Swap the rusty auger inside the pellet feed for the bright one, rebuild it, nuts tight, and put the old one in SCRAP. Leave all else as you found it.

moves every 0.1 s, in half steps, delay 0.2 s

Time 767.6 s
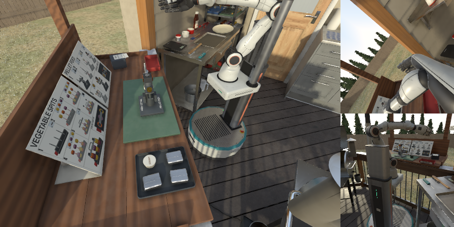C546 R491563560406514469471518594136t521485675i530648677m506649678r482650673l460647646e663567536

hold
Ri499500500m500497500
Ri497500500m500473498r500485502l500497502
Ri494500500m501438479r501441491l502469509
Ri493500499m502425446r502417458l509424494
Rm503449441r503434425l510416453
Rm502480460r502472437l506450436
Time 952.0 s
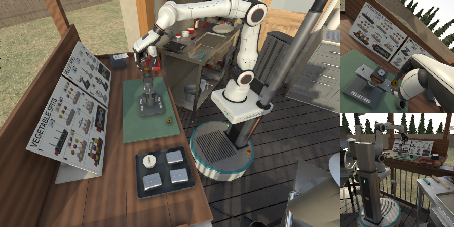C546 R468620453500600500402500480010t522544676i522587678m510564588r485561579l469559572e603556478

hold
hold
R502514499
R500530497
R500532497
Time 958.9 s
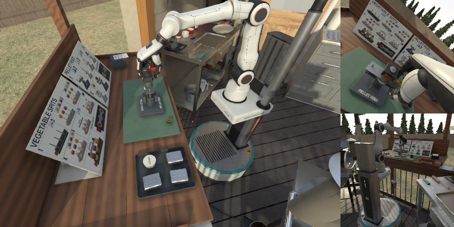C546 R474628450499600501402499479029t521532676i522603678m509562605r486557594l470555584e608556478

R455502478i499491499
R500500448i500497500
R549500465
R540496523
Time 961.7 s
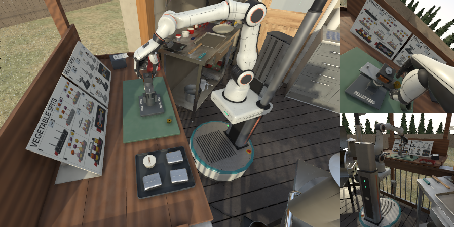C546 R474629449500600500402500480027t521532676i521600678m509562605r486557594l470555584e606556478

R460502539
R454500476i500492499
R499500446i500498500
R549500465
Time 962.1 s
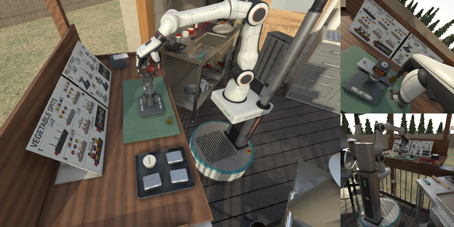C546 R467629451500600500402500480027t521532676i521601678m509562605r486557594l470555584e602557478

R540496526
R500496568
R460502536
R454502479i500492499
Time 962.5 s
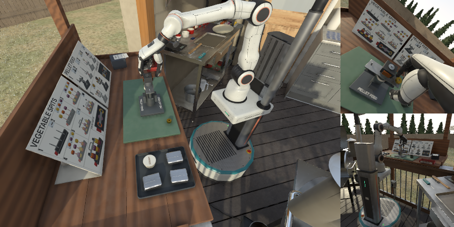C546 R471628456499600500402499480029t521532676i521604678m509562605r486557594l470555584e607556479

R500502448i500498500
R550500463
R540496523
R500496568
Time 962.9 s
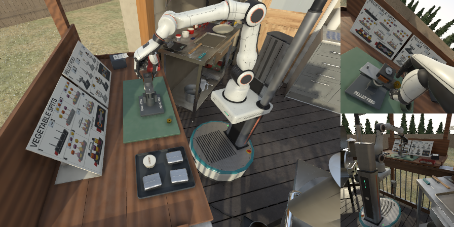C546 R474629449500600500402500480028t521532676i521601678m509562605r486557594l470555584e606556478

R460502539
R454502479i500492499
R498500447i500497500
R550500463i500499500
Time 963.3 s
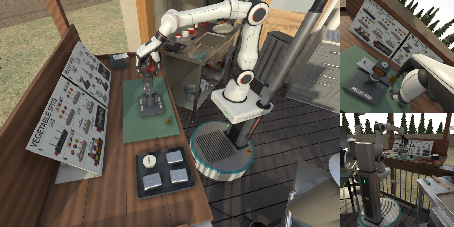C546 R467629451500600500402500480027t521532676i522600678m509562605r486557594l470555584e602557478

R543496524
R498498569
R458502537
R454502479i499492499
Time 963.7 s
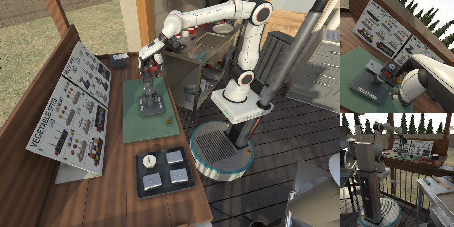C546 R473628454499600500402499479031t521532676i522607679m509562605r486557594l470555584e607556479

R498500447
R549500465i500499500
R543496524
R500496568
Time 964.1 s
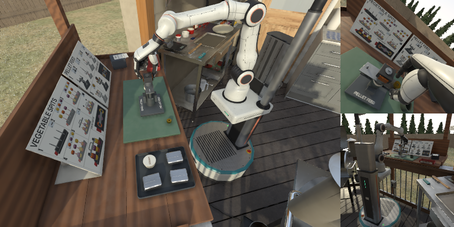C546 R472629448500600500402500480027t521532676i521600678m509562605r486557594l470555584e606556478

R458502537
R454502479i499492498
R499500449i499498499
R549500465
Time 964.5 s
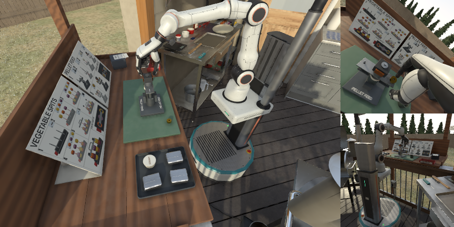C546 R467629451500600500402500480027t521532676i521600678m509562605r486557594l470555584e602557478

R542496525
R501498570
R458502537
R452502477i500492499
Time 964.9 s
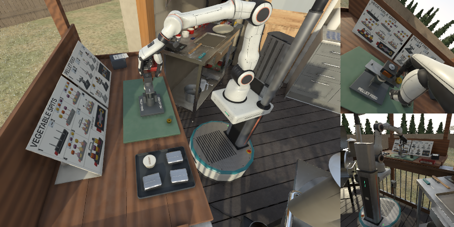C546 R473629454499600500402499479031t521532676i521607678m509562605r486557594l470555584e607556479

R499500449i500498500
R551500465
R542494525
R501498570
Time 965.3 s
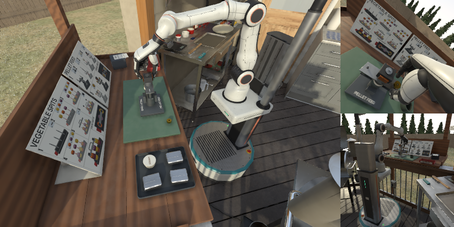C546 R472629449500600500402500480027t521532676i521601678m509562605r486557594l470555584e606556478

R468502543
R463502490i500491499
R474500469i500497500
Ri500499500
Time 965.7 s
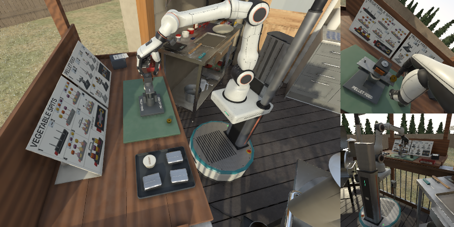C546 R469629454500600499402500480027t521532676i521601678m509562605r486557594l470555584e603556478

hold
hold
hold
R530500480
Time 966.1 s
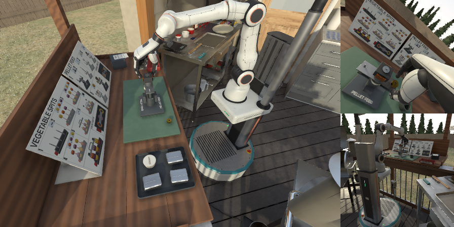C546 R467629452500600500402500480027t521532676i521600678m509562605r486557594l470555584e602557478

R554500471500498500500
R535496517
R496498566i500499500
R460500539
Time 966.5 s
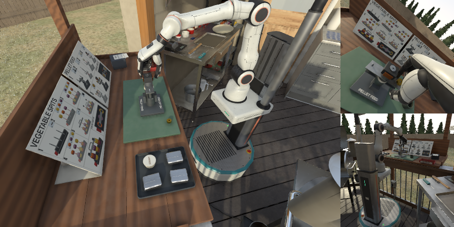C546 R474629450499600500402499479029t521532676i522603678m509562605r486557594l470555584e608556478

R454500479i499491499
R500500448i500497499
R550500463i500499500
R543494524
